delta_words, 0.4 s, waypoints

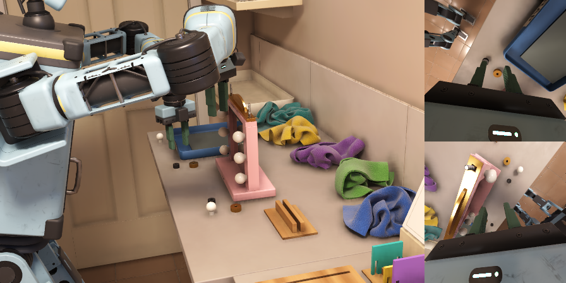R -9 359 1249, 0 100 0, -59 0 -80, 37. L -133 519 1468, 1 100 0, 81 -1 58, 37. Base. Camera 586, -2 33 94, 100 6 0

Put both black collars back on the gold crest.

R left 24 down 99 near 46 ccw 36 L left 11 down 9 near 26 ccw 3 B500500500
